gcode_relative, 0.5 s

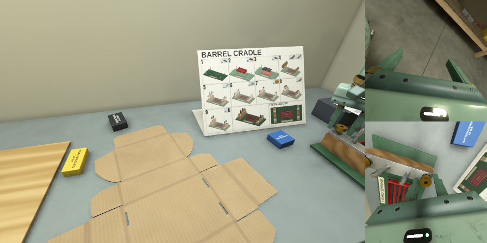R 497 -583 939, 0 0 -100, 86 50 0, 36. L -113 357 383, -86 -8 -51, -27 91 31, 110. Base. Head -14 34. Camera 224 -22 1235, 80 -20 -56, -25 -97 0

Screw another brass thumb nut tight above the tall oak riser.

T1 G91 G1 X-0.1 Y0.2 Z0.1 A0.0 B0.0 C-52.6 S21.1
